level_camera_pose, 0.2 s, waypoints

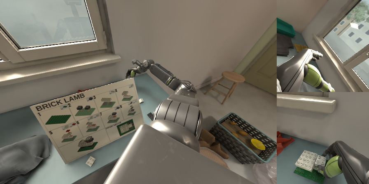R -87 455 614, -48 83 -27, -49 0 87, 13, tips 15 29 124, 15 68 125, 7 45 63, -10 42 56, -22 41 51. L -525 194 -4, -13 12 98, 99 2 13, 96, tips 15 12 123, 21 -106 124, 4 -106 125, -13 -107 122, -28 -104 102. Head -59 44. Camera 1281, 0 70 72, 100 0 0
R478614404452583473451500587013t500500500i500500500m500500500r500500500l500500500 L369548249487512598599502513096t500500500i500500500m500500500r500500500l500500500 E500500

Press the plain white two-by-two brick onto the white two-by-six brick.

R478616404452583473451500587000t504534485i506466485r500499500l501499501
